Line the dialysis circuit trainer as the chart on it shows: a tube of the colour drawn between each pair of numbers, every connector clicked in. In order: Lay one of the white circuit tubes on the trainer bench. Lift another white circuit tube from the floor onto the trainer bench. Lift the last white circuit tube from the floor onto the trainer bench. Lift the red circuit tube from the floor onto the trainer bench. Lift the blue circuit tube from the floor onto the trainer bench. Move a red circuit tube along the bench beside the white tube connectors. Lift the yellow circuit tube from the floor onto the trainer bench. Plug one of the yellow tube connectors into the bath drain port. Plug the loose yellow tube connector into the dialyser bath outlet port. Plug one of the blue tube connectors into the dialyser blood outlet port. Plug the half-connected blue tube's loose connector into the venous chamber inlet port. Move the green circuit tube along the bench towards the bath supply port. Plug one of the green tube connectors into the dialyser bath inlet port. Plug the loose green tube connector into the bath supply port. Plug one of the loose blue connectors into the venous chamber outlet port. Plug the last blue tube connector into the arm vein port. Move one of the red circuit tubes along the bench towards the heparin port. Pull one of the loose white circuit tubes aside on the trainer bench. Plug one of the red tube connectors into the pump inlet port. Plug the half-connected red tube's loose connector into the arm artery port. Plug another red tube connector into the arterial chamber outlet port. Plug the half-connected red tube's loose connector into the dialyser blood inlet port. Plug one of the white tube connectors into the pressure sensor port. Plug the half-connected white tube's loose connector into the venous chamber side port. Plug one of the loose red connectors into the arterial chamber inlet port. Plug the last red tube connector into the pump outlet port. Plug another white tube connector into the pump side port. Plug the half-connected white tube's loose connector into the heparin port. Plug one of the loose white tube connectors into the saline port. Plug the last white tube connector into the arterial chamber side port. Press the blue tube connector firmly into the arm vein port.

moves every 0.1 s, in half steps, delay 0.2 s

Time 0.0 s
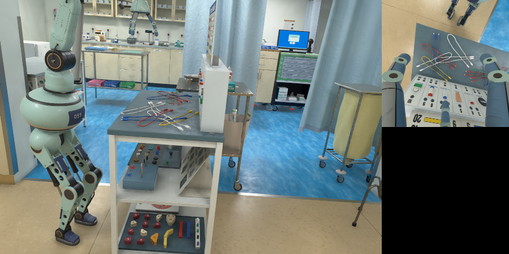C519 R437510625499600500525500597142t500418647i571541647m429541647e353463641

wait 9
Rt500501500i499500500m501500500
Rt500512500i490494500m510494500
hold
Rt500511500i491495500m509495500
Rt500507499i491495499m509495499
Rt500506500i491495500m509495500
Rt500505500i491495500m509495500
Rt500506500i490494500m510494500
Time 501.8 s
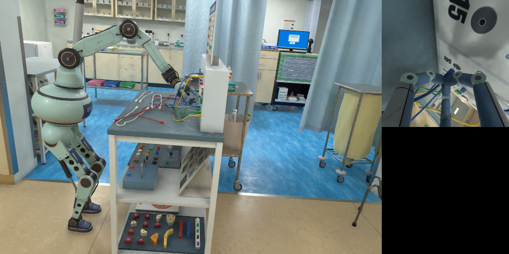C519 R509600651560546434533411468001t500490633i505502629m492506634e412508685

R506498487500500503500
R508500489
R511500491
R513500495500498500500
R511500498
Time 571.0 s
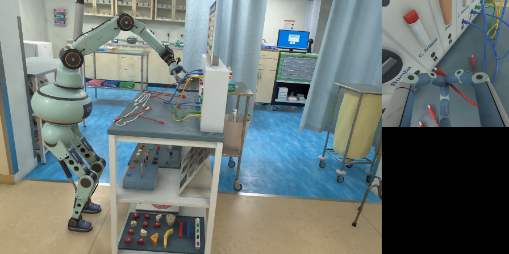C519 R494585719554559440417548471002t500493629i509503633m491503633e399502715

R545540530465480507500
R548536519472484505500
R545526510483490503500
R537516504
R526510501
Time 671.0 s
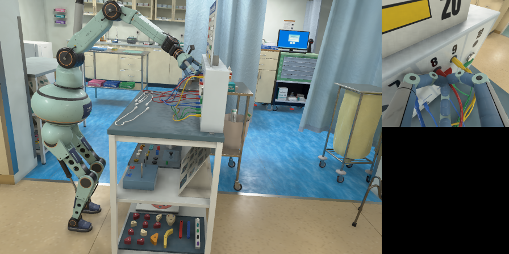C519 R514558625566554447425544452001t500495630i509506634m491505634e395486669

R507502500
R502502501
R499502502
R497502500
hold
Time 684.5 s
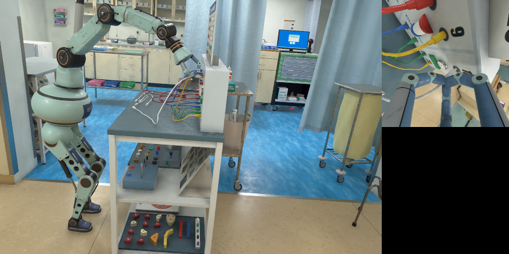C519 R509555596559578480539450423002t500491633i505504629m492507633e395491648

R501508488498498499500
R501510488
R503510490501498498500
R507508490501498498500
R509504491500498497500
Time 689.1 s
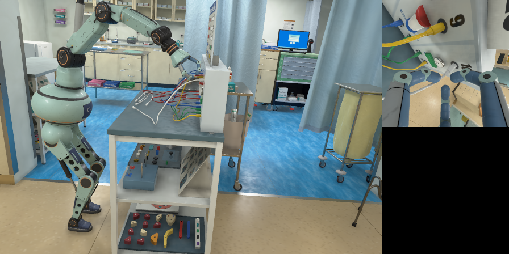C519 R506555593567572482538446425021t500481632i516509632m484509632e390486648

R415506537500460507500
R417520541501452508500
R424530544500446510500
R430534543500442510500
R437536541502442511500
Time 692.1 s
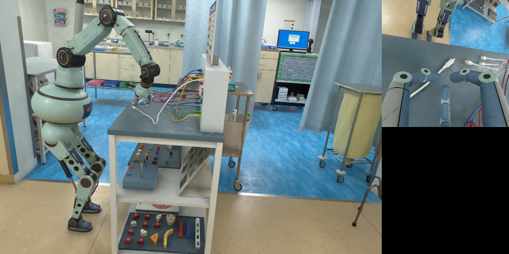C519 R431606647467582547546471584021t500481632i516509632m484509632e398494648

R475514529499504502500
R477522525500506500500
R484530518
R491530509
R495526504
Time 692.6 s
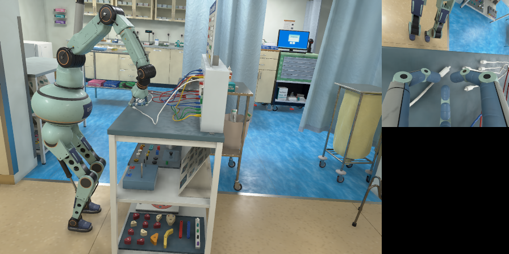C519 R426610653468582548549471582021t500481632i516509632m484509632e397492650

R499520502
R500514500
R500508500
R500506500500502500500t500500501
hold
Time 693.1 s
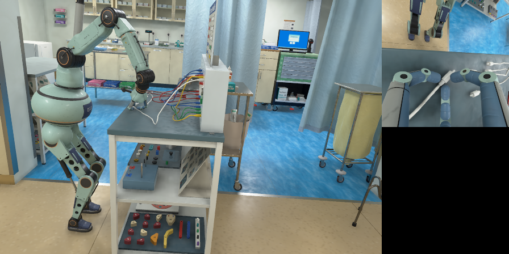C519 R425616654468582548549471582021t500482632i516509632m484510632e399495649

hold
Rt500504501i496498500m504497500
R503506500
Rt500504500i496497500
R501506498t500504500i496497500m504497500
R501506498t500504500i500499500m504497500
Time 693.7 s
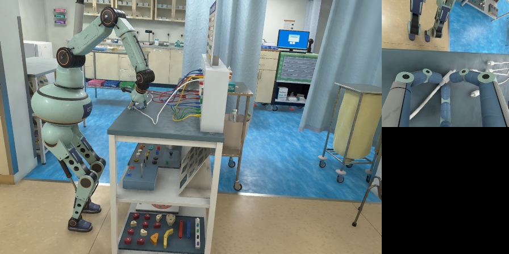C519 R425616653468582547550472582014t500486632i513508633m488508632e399495649

hold
R503506500i499500500m499500500
Rt500502498i494497497m504497497
R502498501
R503490500m504496497
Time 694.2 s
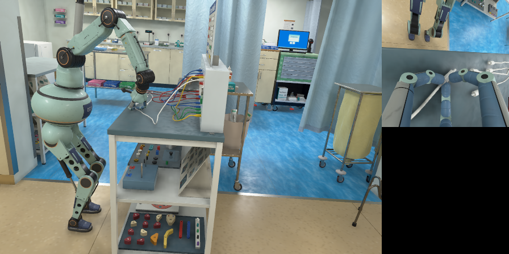C519 R426616653468582548550471582010t500489632i514508633m490507633e399495648

R503480500i496498498
R503470500t500504498i496498498m505496496
R507464500m506496496
R513460499t500505497i496498498m507495495
R514466500t500506496i495498497m508495494
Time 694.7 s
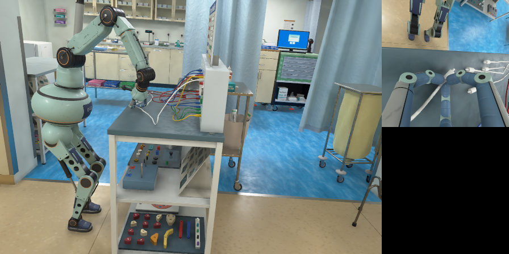C519 R426611653469582548550471582006t500489632i509505630m491506633e397492650

R512478501
R507488500t500507496i495497497m509494493
hold
hold
hold
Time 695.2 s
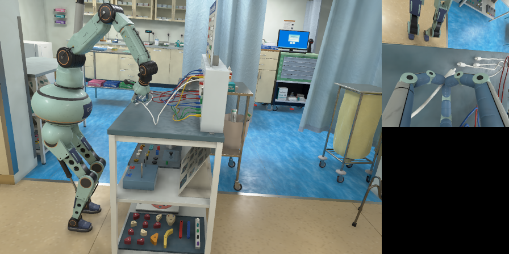C519 R429605653468582548550471582003t500490632i506503628m492507633e395490651

R502488501
R506474502
R516460502497504500500
R526450501492512501500
R537444504486522500500
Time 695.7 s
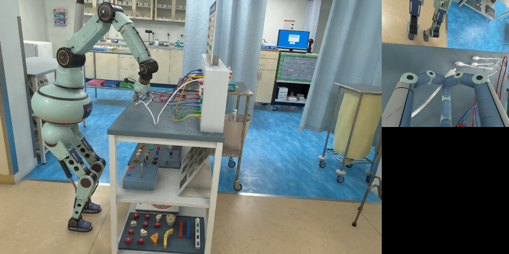C519 R430601653469582548550471582002t500490632i506503628m492507633e394488652

R544444504481532499500
R548448505478540497500
R549452503478544497500
R549456503479546495500
R548460505480546493500
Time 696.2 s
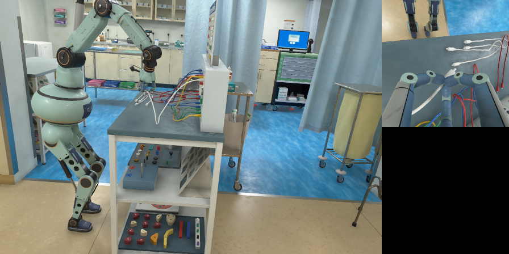C519 R440588654480589542568482571002t500490632i506503628m492507633e388481657

R545462505481548492500
R544466504484548491500
R544468504485548490500
R544470504486548488500
R544472504489548487500
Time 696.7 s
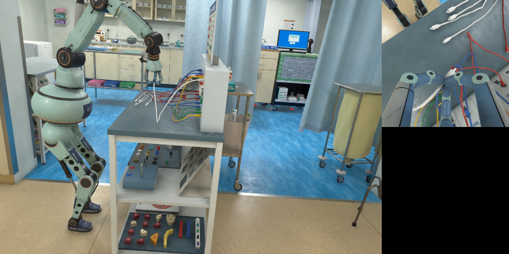C519 R455577655503596527593487534002t500490632i506503628m492507633e380474664

R544470504490550486500
R544472504493550485500
R544474504494548484500t500507496i497498499m509492493
R547474504497548480500
R547474504498546479500t500508495i496497498m510492492
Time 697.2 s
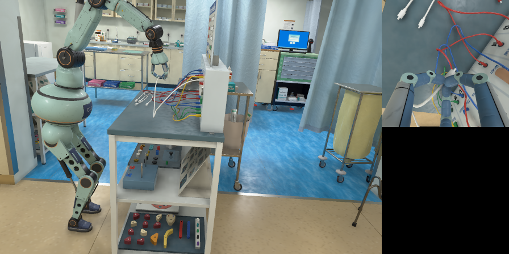C519 R468569656524596512597477491002t500490632i506503628m492507633e376471668

R548476505499546480500t500509494i494496496m512491490
R551478504501546478500t500510493i493496495m513490489
R554478504503546475500t500509494i494496496m512491490
R555476505506546475500t500510493i493496495m513490489
R559478503506544475500
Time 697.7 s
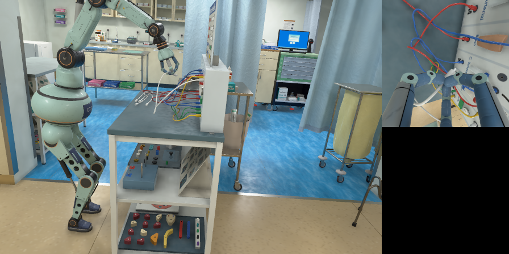C519 R482562656543590496578460452002t500491633i505503629m492507633e376471671

R564480504506538475500
R564484504506534477500m514490488
R562488502507528480500
R556492501503520485500
R547494499501512491500
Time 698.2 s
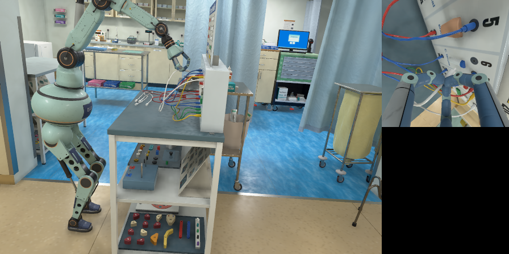C519 R499557657558580483546450427001t500491633i505503629m492507634e383475674

R537496499
R524498500t500508495i496497498m510492492
R513498499
R503500500500500497500
R500500500m510491491
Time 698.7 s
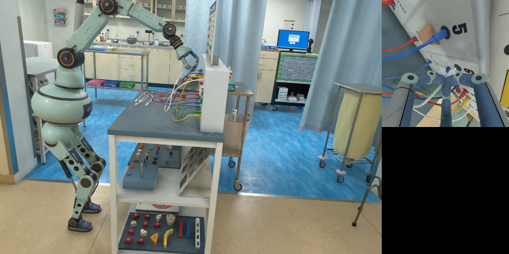C519 R509556657560577479538449423001t500491633i505503629m492507634e389479674

hold
hold
R500502497
R500504493
R501506491
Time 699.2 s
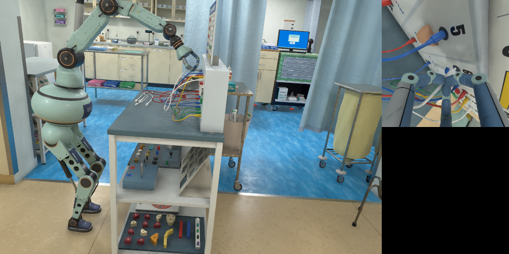C519 R509556657561576479537449423001t500491633i505503629m492507634e389479674

R503506490500502503500
R504506488500504503500
R505508489500504503500
R509508491
R511504495499502502500
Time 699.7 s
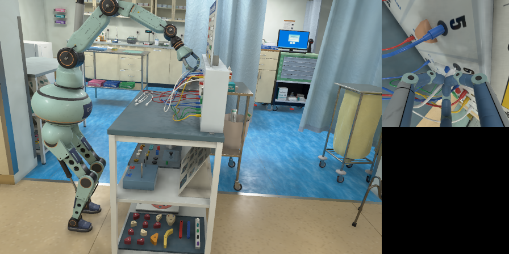C519 R510557654560577478537449422001t500491633i505503629m492507634e390481673

R511500498
R512500501
R510500500
R508502499t500509494i494497496m512491490
Rt500510493i493496495m513490489
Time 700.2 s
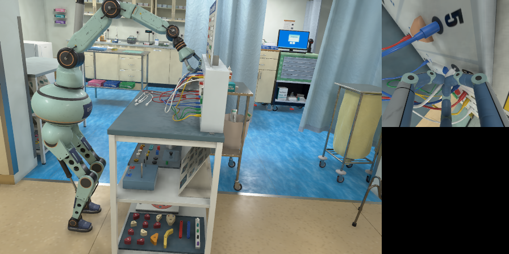C519 R512558653559578477536449422001t500491633i505503629m492507634e393483673

Rt500511492i492495494m514489487
hold
hold
R510500500501498496500
R513500499500498490500
R516500499499498487500
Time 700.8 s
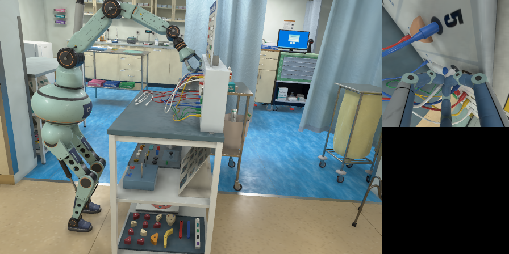C519 R513558653560577478536449422001t500491633i505503629m492507634e393483673

R517498500499496487500
R518500498500498490500
R516502499500498493500
R514500500
R513500499
